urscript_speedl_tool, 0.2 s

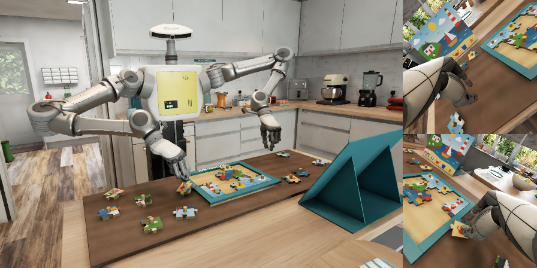R -76 339 768, 22 97 13, 74 -8 -67, 11, tips 15 31 134, 17 71 136, 7 47 80, -10 43 71. L 301 327 1049, 1 100 -1, -35 1 94, 10, tips 15 -32 134, 16 -69 136, 7 -47 80, -11 -43 71. Base. Camera 412, -1 24 97, 100 3 0

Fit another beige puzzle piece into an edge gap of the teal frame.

speedl(in_tool([-0.005, -0.001, 0.002, -0.04, 0.02, 0.01]), a=5) # right
rq_move(227) # right
set_thumb([0.000, 0.000, 0.000]) # right
set_index([0.000, 0.000, 0.000]) # right
set_middle([0.000, 0.000, 0.000]) # right
set_ring([0.000, 0.000, 0.000]) # right
speedl(in_tool([-0.236, 0.078, 0.032, -0.04, -0.01, 0.46]), a=5) # left
rq_move(229) # left
set_thumb([0.000, 0.000, 0.000]) # left
set_index([0.000, 0.000, 0.000]) # left
set_middle([0.000, 0.000, 0.000]) # left
set_ring([0.000, 0.000, 0.000]) # left
set_base([0.000, 0.000, 0.00])
